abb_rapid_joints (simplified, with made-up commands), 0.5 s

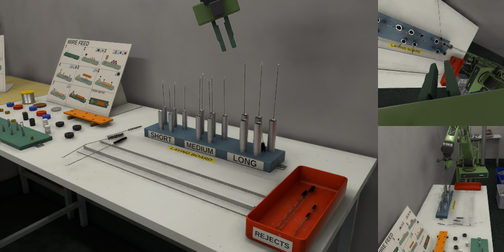R joints 18 32 89 -11 77 48, 757 -278 1079, -34 -8 -94, -83 -45 34, 16. Torso joints 562. Base. Camera 401 610 1206, 45 -83 -33, -88 -47 -1
MoveAbsJ [18.4,31.8,89.4,-10.9,76.6,48.3], v10, fine, tool0;
g_MoveTo 16.0;
Set_torso [561.6];
Set_base [0.0,0.0,0.0];

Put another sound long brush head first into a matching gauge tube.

MoveAbsJ [18.3,31.7,89.5,-11.0,76.6,48.5], v150, fine, tool0;
Set_base [0.0,-0.2,-4.2];
